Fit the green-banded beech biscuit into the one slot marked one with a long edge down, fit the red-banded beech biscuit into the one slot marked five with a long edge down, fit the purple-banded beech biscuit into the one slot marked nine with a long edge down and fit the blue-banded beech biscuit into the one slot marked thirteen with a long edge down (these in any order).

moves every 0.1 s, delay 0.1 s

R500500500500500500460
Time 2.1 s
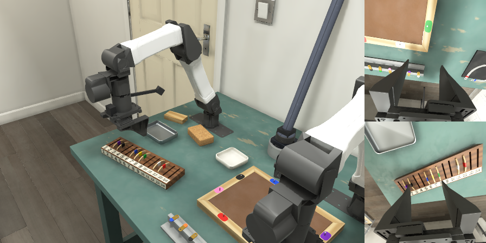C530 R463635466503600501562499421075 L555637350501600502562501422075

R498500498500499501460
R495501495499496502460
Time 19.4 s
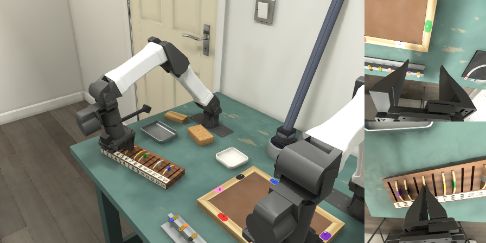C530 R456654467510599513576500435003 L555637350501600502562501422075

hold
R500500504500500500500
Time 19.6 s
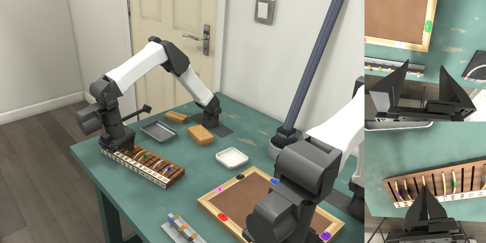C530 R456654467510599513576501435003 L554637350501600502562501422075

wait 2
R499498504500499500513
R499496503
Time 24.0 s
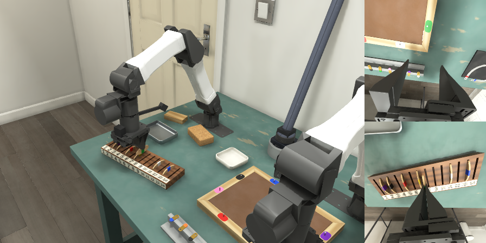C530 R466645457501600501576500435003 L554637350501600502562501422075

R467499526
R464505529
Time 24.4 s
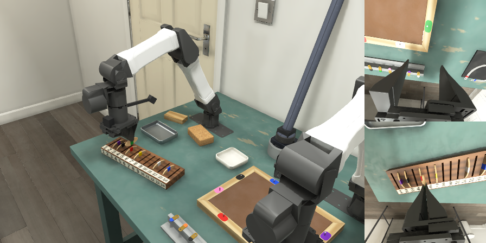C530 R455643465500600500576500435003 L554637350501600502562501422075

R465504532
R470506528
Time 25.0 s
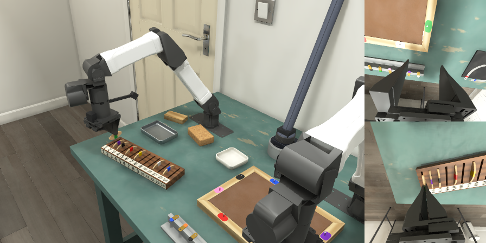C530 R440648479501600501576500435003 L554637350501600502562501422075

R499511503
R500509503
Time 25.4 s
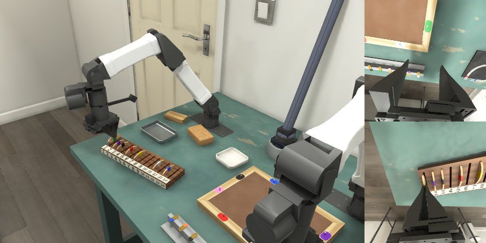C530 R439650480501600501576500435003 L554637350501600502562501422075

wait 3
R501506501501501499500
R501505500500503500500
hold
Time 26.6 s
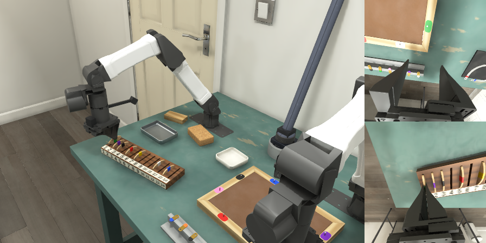C530 R440652479501600501575500434003 L554637350501600502562501422075

R501514498
R501511498501498498500
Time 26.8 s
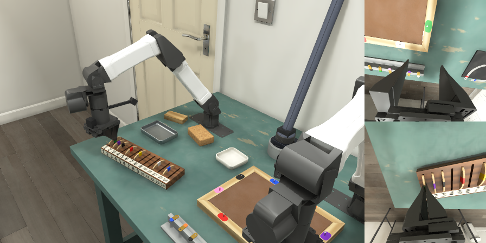C530 R440653479501600501576500435003 L554637350501600502562501422075

hold
hold
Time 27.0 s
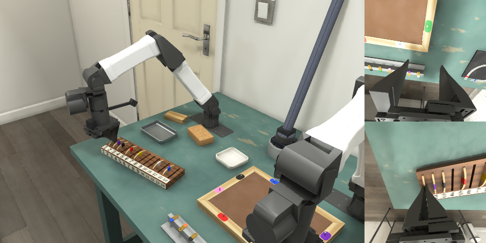C530 R440654479501600501577500436003 L554637350501600502562501422075

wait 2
R499504498501499499513
R497500497500499500500
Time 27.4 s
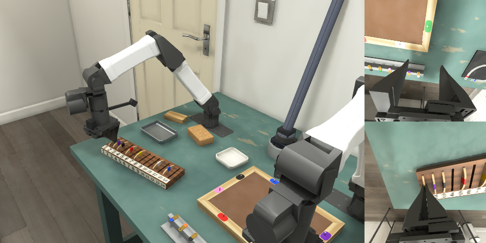C530 R440654479501600501576500436005 L554637350501600502562501422075

R497497497
R499496497500499500500
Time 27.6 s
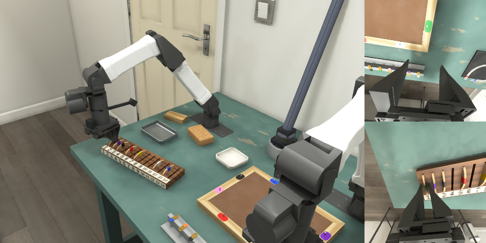C530 R439653479500600501576500435016 L554637350501600502562501422075

R499490497500499501500
R499483497
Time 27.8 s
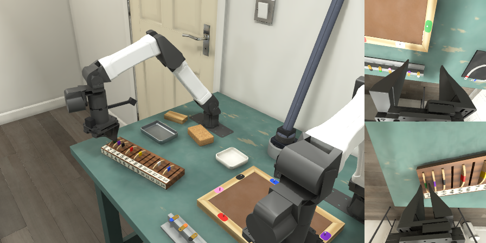C530 R439652478500600500576500435016 L554637350501600502562501422075

R504482495
R509485493500500500500
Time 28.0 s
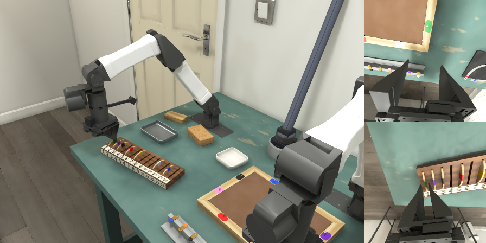C530 R439650478500600500577500436016 L554637350501600502562501422075

R512493492
R511497492
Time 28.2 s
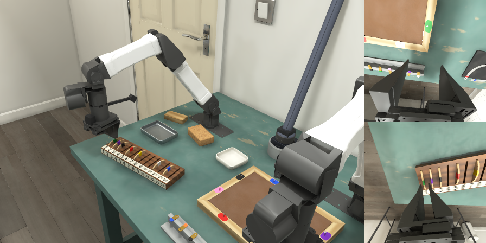C530 R440648477501600501577500436016 L554637350501600502562501422075

R509502495
R506505497500501501500
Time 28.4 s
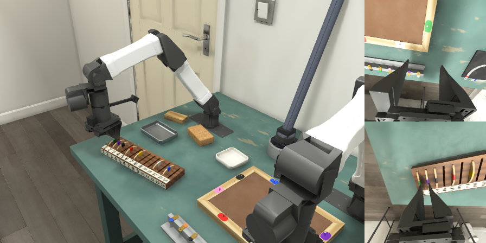C530 R442649476501600501577500436016 L554637350501600502562501422075

R503504499500501500500
hold
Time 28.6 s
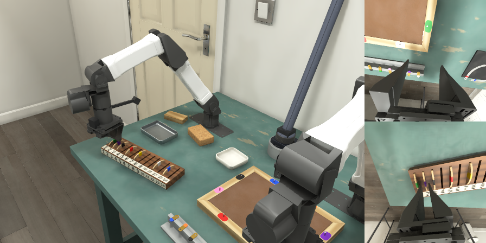C530 R443650475501600501577500436016 L554637350501600502562501422075

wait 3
R499500501499501501500
R498501503499502502500
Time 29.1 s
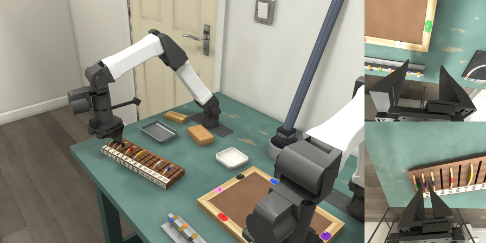C530 R444651475501600501577500436016 L554637350501600502562501422075

R499503502
R499503502
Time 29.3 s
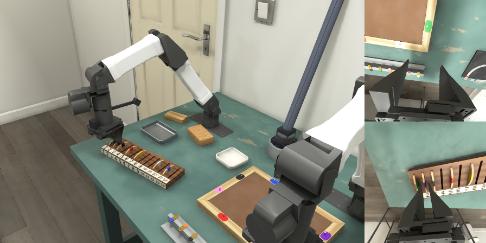C530 R443651476501600501576500435016 L554637350501600502562501422075

R499503502499502501500
R500503503
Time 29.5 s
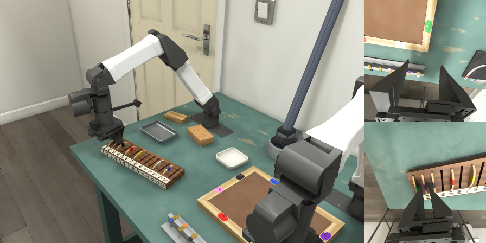C530 R443653476501600501576500435016 L554637350501600502562501422075

hold
R500500501500501500484
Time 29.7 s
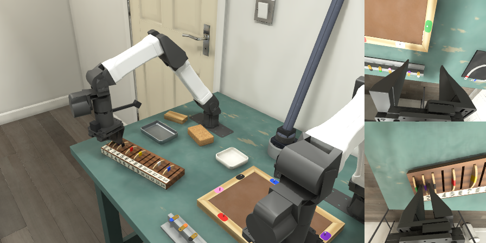C530 R443654476501600501576500435016 L554637350501600502562501422075

hold
hold
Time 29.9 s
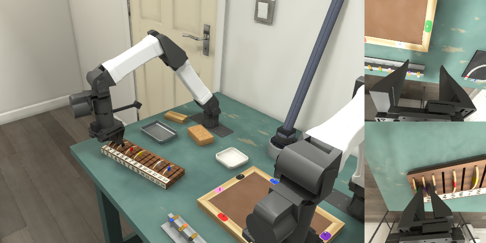C530 R444654476501600501576500435012 L554637350501600502562501422075

R498498500499501501500
hold
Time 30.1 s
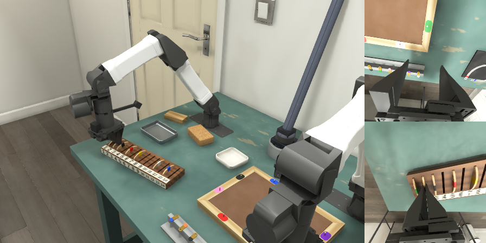C530 R444654476502600501576500435003 L554637350501600502562501422075

hold
R498490500499501502500
R497482499
R497475499
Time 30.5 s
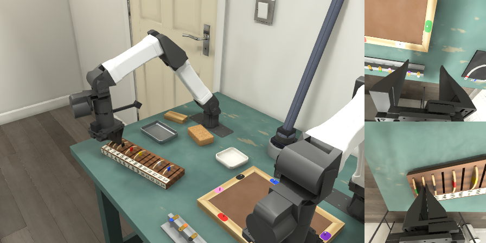C530 R444654476502600501576500435003 L554637350501600502562501422075

R497472499
R502474495
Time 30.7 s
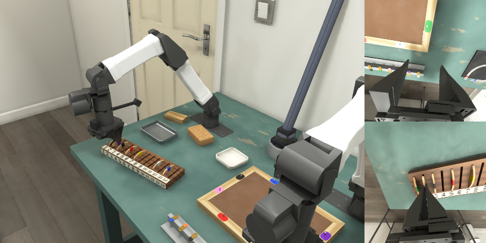C530 R444651476502600501576500435003 L554637350501600502562501422075

R508477490498500502500
R518484484499500501500
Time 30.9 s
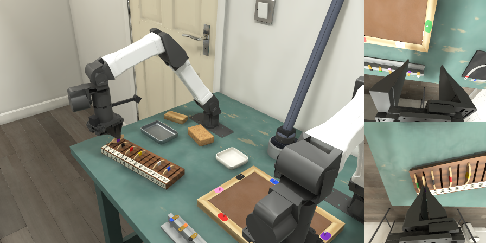C530 R444647475502600501576500435003 L554637350501600502562501422075

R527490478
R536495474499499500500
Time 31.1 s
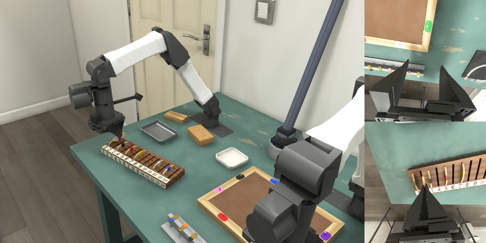C530 R446645474501600501576500435003 L554637350501600502562501422075

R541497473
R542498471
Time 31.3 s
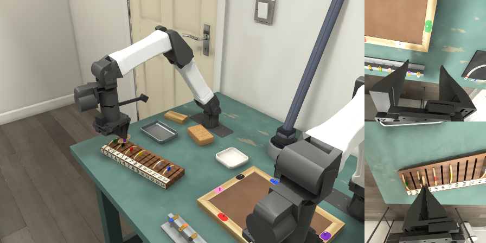C530 R453645469501600501576499435003 L554637350501600502562501422075

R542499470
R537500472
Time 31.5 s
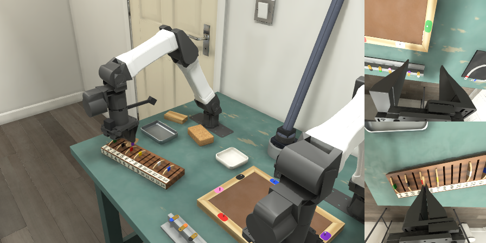C530 R460645463502600501577499436003 L554637350501600502562501422075

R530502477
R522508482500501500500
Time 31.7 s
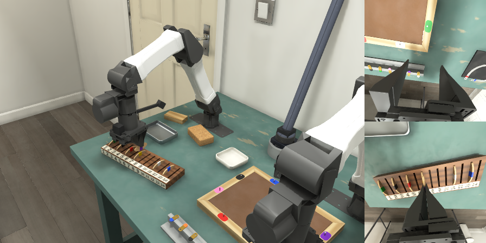C530 R467646458502600501577499436003 L554637350501600502562501422075

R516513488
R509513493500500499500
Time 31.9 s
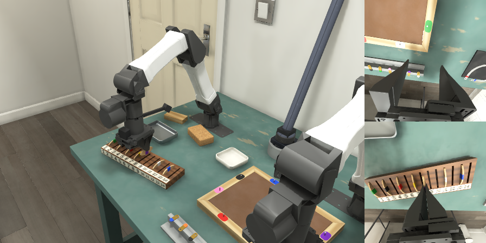C530 R472647455502600502576499436003 L554637350501600502562501422075

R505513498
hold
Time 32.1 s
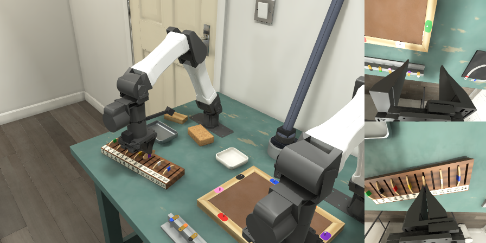C530 R473649453502600501577499436003 L554637350501600502562501422075

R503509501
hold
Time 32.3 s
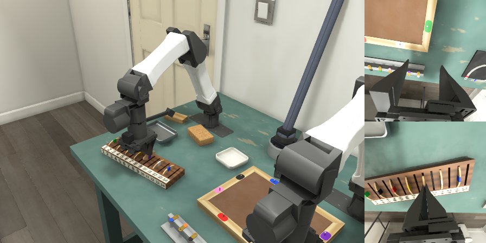C530 R473650453502600501577499436003 L554637350501600502562501422075

hold
hold
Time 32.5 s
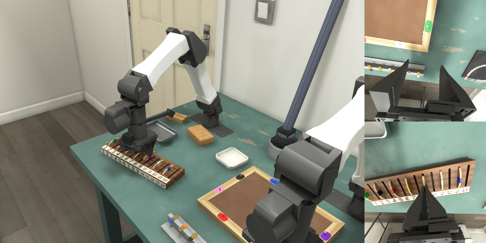C530 R473650453502600501577499436003 L554637350501600502562501422075

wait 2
R501505500501498499500
R500505501500495500500
R499506502
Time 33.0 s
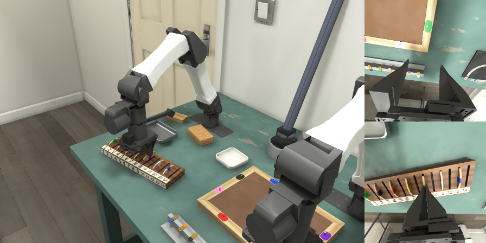C530 R473650453502600501577499436003 L554637350501600502562501422075

R500507502
R501505500
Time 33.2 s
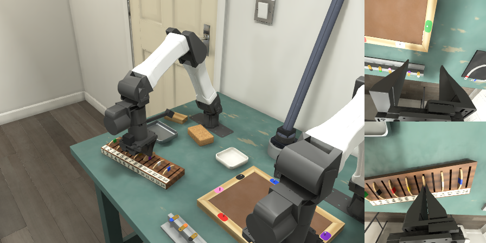C530 R473651454502600501579499438003 L554637350501600502562501422075

R501505500
R497505500504503497500
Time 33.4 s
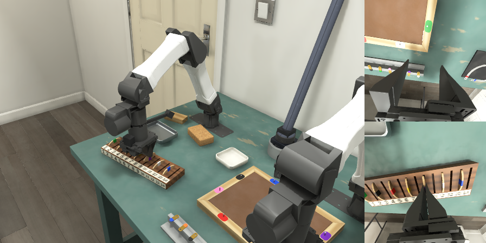C530 R473652454502600501579499439003 L554637350501600502562501422075

R494506499508506495500
R495508497508505495500
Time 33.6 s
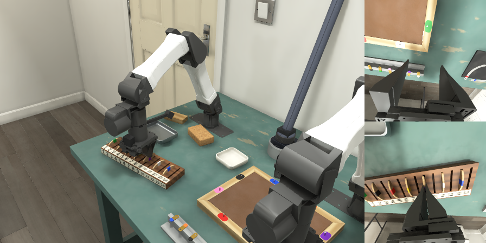C530 R473652454503600504578500437003 L554637350501600502562501422075

R496509497505503497500
R496507497
